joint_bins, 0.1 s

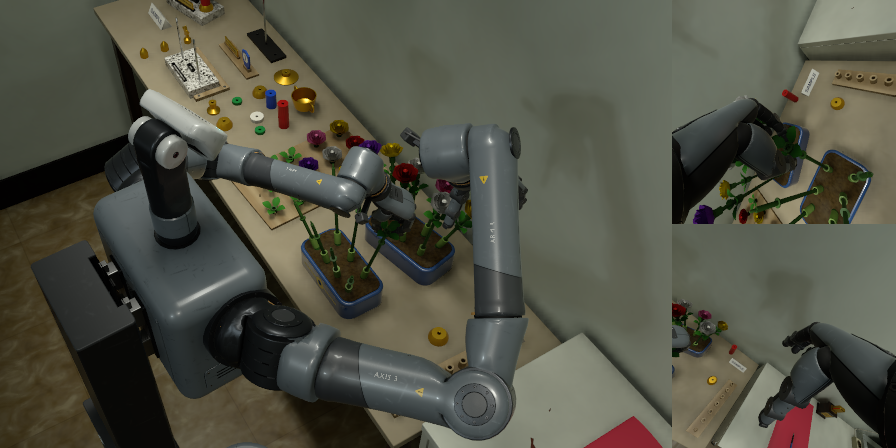R joints 68 74 -24 110 -103 100 -135, 500 -176 1366, 0 0 -100, 100 0 0, 96, tips 17 -13 122, 29 106 124, 6 107 125, -18 107 121. L joints 36 39 -49 116 30 -86 32, 532 81 1039, -6 26 -96, -86 47 18, 10, tips 17 -27 123, 25 -63 124, 6 -45 63, -14 -43 56. Torso joints 803. Base. Camera -193 -765 2333, 37 54 -76, 83 -56 1

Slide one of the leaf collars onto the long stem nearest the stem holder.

128 128 128 128 128 128 128 255 128 128 128 128 128 128 128 128 128 128 128 128 127 128 128 128 127 129 128 0 128 128 128 128 128 128 128 128 128 128 128 128 128 128 128 128
